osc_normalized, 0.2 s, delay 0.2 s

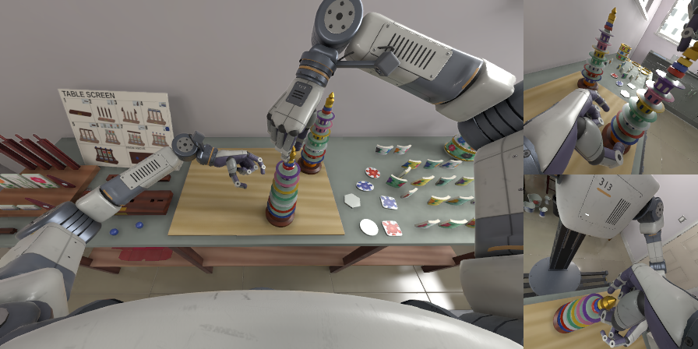R 402 -66 326, -1 0 -100, -78 62 1, 18, tips 15 24 124, 16 69 126, 6 43 74, -10 40 66, -22 39 59. L 450 24 158, -61 -61 -50, -71 71 0, 41, tips 15 -9 117, 15 -86 118, 7 -43 74, -10 -40 66, -21 -39 59. Base. Head 0 52. Camera 126 0 599, 62 0 -79, 0 -100 0

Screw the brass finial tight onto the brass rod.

[0.005, 0.000, -0.002, 0.008, 0.003, 0.205, 0.82, 0.000, 0.007, 0.000, 0.000, -0.008, 0.001, 0.000, 0.000, 0.000, 0.000, 0.000, 0.000, 0.000, 0.000, 0.000, 0.000, 0.000, 0.000, 0.000, 0.000, 0.000, 0.14, 0.000, 0.000, 0.000, 0.000, 0.000, 0.000, 0.000, 0.000, 0.000, 0.000, 0.000, 0.000, 0.000, 0.000, 0.000, 0.000, 0.000, 0.000, 0.000, 0.000]
